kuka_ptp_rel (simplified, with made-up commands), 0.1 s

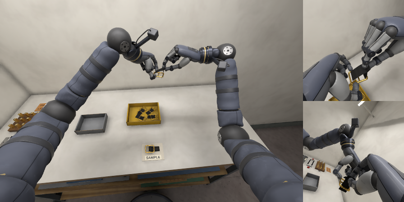R joints 51 13 -6 85 92 -85 -39, 578 -61 359, 6 71 -71, 16 69 70, 0, tips 16 40 122, 16 55 123, 7 45 63, -10 43 56, -22 41 51. L joints 69 17 -45 94 57 -85 54, 587 -22 313, -13 -43 -89, -97 22 4, 21, tips 18 -22 107, 17 -71 108, 7 -44 67, -10 -42 59, -22 -40 54. Torso joints 766. Base. Head 0 46. Camera 131 0 618, 69 0 -72, 0 -100 0

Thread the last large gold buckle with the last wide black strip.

R: GRIP(0.2)
L: GRIP(5.7)
